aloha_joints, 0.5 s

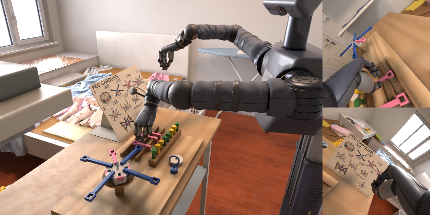R joints 118 67 -105 118 65 -73 64, 546 -306 1147, 14 -2 -99, 98 -17 14, 0, tips 14 39 123, 22 48 125, 4 50 125, -12 51 122, -28 53 109. L joints 86 -3 -105 62 71 -104 141, 582 23 926, 0 0 -100, -24 -97 0, 16, tips 15 -31 124, 23 -62 126, 7 -62 125, -10 -40 66, -21 -39 59. Torso joints 728. Base. Camera 328 914 1486, 17 -89 -41, -98 -19 0
[1.500, -0.052, -1.834, 1.080, 1.232, -1.819, 2.469, 0.17, 0.015, -0.031, 0.124, 0.023, -0.062, 0.126, 0.007, -0.062, 0.125, -0.010, -0.040, 0.066, -0.021, -0.039, 0.059, 2.058, 1.175, -1.824, 2.052, 1.140, -1.267, 1.110, 0.00, 0.014, 0.039, 0.123, 0.022, 0.048, 0.125, 0.004, 0.050, 0.125, -0.012, 0.051, 0.122, -0.028, 0.053, 0.109, 0.728, 0.000, 0.000, 0.000]

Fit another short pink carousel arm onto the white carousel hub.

[1.405, -0.057, -1.770, 1.041, 1.114, -1.828, 2.450, 0.17, 0.015, -0.031, 0.124, 0.023, -0.062, 0.126, 0.007, -0.062, 0.125, -0.010, -0.040, 0.066, -0.021, -0.039, 0.059, 2.059, 1.177, -1.824, 2.054, 1.139, -1.267, 1.111, 0.00, 0.015, 0.043, 0.122, 0.022, 0.050, 0.125, 0.004, 0.050, 0.125, -0.012, 0.052, 0.122, -0.028, 0.053, 0.109, 0.729, 0.000, 0.000, 0.000]
